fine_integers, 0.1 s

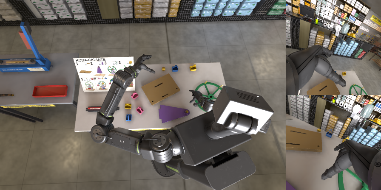R 328 -214 86, 27 26 -93, 90 -41 15, 56, tips 13 -7 104, 13 86 105, 5 36 63, -8 34 55, -18 33 50. L 479 79 505, -17 -87 -47, -98 19 0, 81, tips 13 10 103, 18 -89 104, 3 -89 105, -11 -90 102, -24 -88 86. Base. Camera 78 299 1228, 33 -14 -93, -38 -93 1
32821,-21410,8583,-25117,-16693,-5759,5570,1252,-702,10431,1279,8609,10480,517,3647,6260,-797,3393,5528,-1756,3313,4989,47940,7891,50486,13771,-16733,8312,8060,1261,1030,10331,1775,-8898,10427,334,-8947,10526,-1057,-9014,10209,-2363,-8786,8575,0,0,0

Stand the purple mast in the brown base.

32365,-20156,8309,-23406,-19298,-4922,5571,1244,-751,10389,1279,8576,10495,524,3626,6333,-797,3392,5533,-1738,3316,4999,47938,7908,50490,13770,-16736,8311,8060,1261,1028,10332,1776,-8898,10427,334,-8947,10526,-1057,-9014,10208,-2363,-8786,8575,6,15,0
